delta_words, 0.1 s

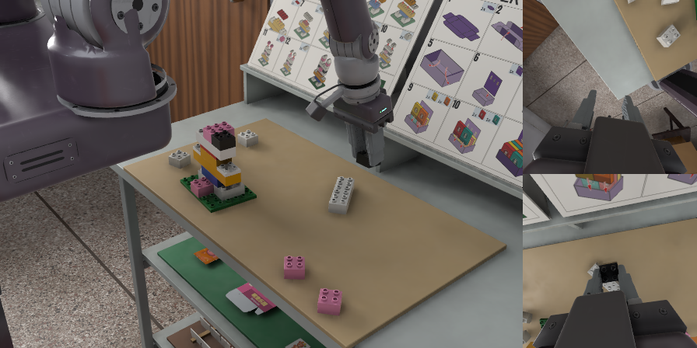R 184 536 1007, 19 97 13, 63 -2 -78, 30. L -285 508 1270, 0 100 0, -13 0 -99, 48. Base. Camera 639, 0 50 87, 100 1 0

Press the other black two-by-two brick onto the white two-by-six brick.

R left 47 up 25 away 2 tipaway 0 close 30 L right 0 B500500500
